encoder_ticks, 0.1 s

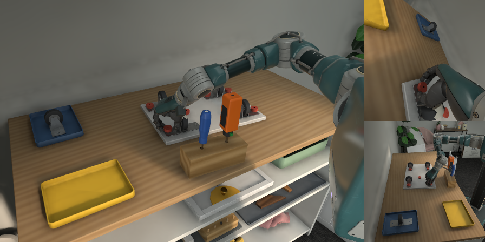R joints 88 64 -101 113 46 -65 56, 551 -260 39, 0 -21 -98, 100 4 -1, 27, tips 16 27 124, 25 69 125, 6 69 125, -9 40 63, -21 39 56. Torso joints 610. Base. Camera 232 443 557, 30 -79 -54, -93 -37 3
3046,2772,904,3331,2576,1307,2683,27,16,27,124,25,69,125,6,69,125,-9,40,63,-21,39,56,610,0,0,2048

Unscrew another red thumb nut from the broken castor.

3038,2679,918,3292,2568,1085,2958,29,16,25,124,25,69,125,6,69,125,-10,40,63,-21,39,56,610,0,0,2048
